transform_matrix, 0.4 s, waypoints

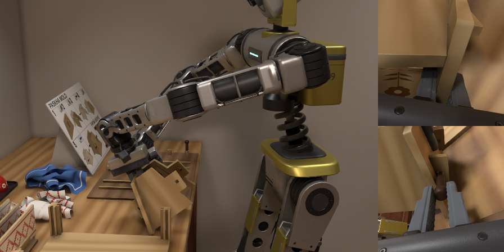R 412 -103 823, 3 96 -29, 84 -18 -51, 16. L 429 2 841, -38 9 -92, 89 -22 -39, 11. Base. Camera 524 1278 1388, -17 -95 -27, -98 17 0
right matrix: 0.538 0.843 0.026 0.412 0.231 -0.177 0.957 -0.103 0.811 -0.509 -0.290 0.823; gripper: 0.016
left matrix: 0.240 0.893 -0.382 0.429 0.971 -0.222 0.090 0.002 -0.004 -0.392 -0.920 0.841; gripper: 0.011
base: 0.000 0.000 0.000

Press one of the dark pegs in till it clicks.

right matrix: 0.538 0.843 0.025 0.412 0.231 -0.176 0.957 -0.098 0.811 -0.509 -0.289 0.822; gripper: 0.000
left matrix: 0.239 0.892 -0.383 0.428 0.971 -0.225 0.083 0.003 -0.011 -0.391 -0.920 0.838; gripper: 0.000
